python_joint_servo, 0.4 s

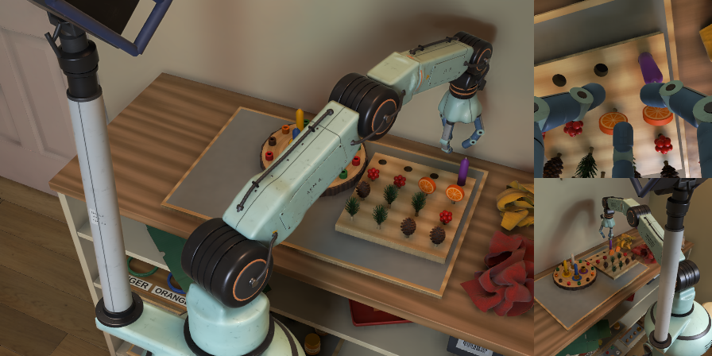R joints 19 58 41 3 73 114, 651 -224 152, 4 -1 -100, -69 -73 -2, 33, tips 0 -25 147, 21 12 146, -21 12 147. Torso joints 296. Base. Camera -690 -456 1258, 64 35 -68, 45 -89 -4
arm.servo_j([0.330, 1.009, 0.709, 0.044, 1.278, 1.987])
arm.gripper.move(0.033)
arm.move_thumb(0.000, -0.025, 0.147)
arm.move_index(0.021, 0.012, 0.146)
arm.move_middle(-0.021, 0.012, 0.147)
torso.move(0.296)
base.move(0.000, 0.000, 0.000)

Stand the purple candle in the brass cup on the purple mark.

arm.servo_j([0.370, 1.128, 0.618, 0.049, 1.252, 1.988])
arm.gripper.move(0.034)
arm.move_index(0.022, 0.012, 0.146)
arm.move_middle(-0.022, 0.013, 0.146)
